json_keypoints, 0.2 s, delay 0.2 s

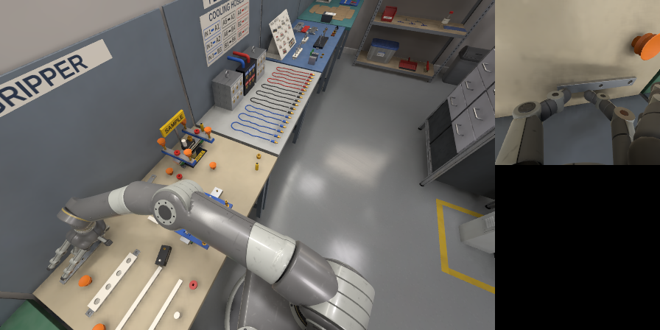R 125 833 885, -16 37 -91, -93 24 26, 23, tips 0 -24 175, 30 125 157, 0 22 178, -30 125 157. Base. Camera 13 169 1726, 59 10 -80, 17 -99 0
{"arm": {"points": [144.7, 788.9, 995.0, 145.0, 828.2, 879.6, 105.1, 838.5, 890.9], "thumb": [0.0, -23.7, 175.3], "index": [30.3, 124.7, 156.8], "middle": [0.0, 22.4, 178.0], "ring": [-30.3, 124.8, 156.6]}, "base": [0.0, 0.0, 0.000]}

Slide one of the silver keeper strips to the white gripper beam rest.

{"arm": {"points": [171.0, 767.1, 994.3, 172.1, 805.9, 878.5, 129.8, 816.7, 890.6], "thumb": [0.0, -25.7, 176.3], "index": [30.3, 125.0, 156.8], "middle": [0.0, 22.5, 178.0], "ring": [-30.3, 125.7, 156.1]}, "base": [-0.1, 0.0, 0.000]}
